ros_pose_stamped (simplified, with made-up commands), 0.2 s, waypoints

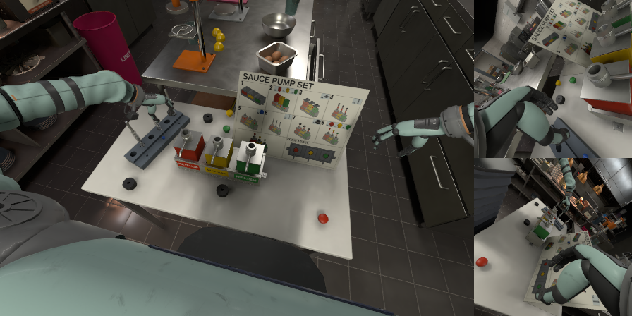R 440 -298 288, 0 0 -100, 26 97 0, 44, tips 12 11 105, 18 67 106, 3 67 106. L 488 391 196, 3 4 -100, -83 55 0, 37, tips 13 -14 104, 18 -64 105, 3 -64 105. Base. Head 14 57. Camera 68 17 704, 52 13 -85, 24 -97 0
right_pose: {position: {x: 0.4404, y: -0.2982, z: 0.2878}, orientation: {x: -0.131, y: -0.991, z: 0.000, w: 0.001}}
right_gripper: {position: 0.0437}
right_thumb: {thumb_x: 0.0120, thumb_y: 0.0108, thumb_z: 0.1047}
right_index: {index_x: 0.0183, index_y: 0.0671, index_z: 0.1059}
right_middle: {middle_x: 0.0030, middle_y: 0.0672, middle_z: 0.1057}
left_pose: {position: {x: 0.4878, y: 0.3911, z: 0.1957}, orientation: {x: -0.473, y: 0.881, z: 0.011, w: 0.022}}
left_gripper: {position: 0.0372}
left_thumb: {thumb_x: 0.0131, thumb_y: -0.0143, thumb_z: 0.1041}
left_index: {index_x: 0.0178, index_y: -0.0638, index_z: 0.1052}
left_middle: {middle_x: 0.0031, middle_y: -0.0643, middle_z: 0.1050}
base: {forward: 0.0000, left: 0.0000, turn_left: 0.000}
head: {pan: 0.239, tilt: 0.994}

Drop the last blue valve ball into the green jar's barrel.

right_pose: {position: {x: 0.4405, y: -0.2985, z: 0.2876}, orientation: {x: -0.131, y: -0.991, z: 0.001, w: 0.003}}
right_gripper: {position: 0.0442}
right_thumb: {thumb_x: 0.0122, thumb_y: 0.0105, thumb_z: 0.1047}
right_index: {index_x: 0.0182, index_y: 0.0671, index_z: 0.1059}
left_pose: {position: {x: 0.4960, y: 0.4244, z: 0.1688}, orientation: {x: -0.541, y: 0.840, z: 0.019, w: 0.032}}
left_gripper: {position: 0.0370}
left_thumb: {thumb_x: 0.0132, thumb_y: -0.0141, thumb_z: 0.1041}
left_index: {index_x: 0.0178, index_y: -0.0631, index_z: 0.1052}
left_middle: {middle_x: 0.0032, middle_y: -0.0636, middle_z: 0.1050}
base: {forward: 0.0000, left: -0.0003, turn_left: 0.000}
head: {pan: 0.221, tilt: 0.994}
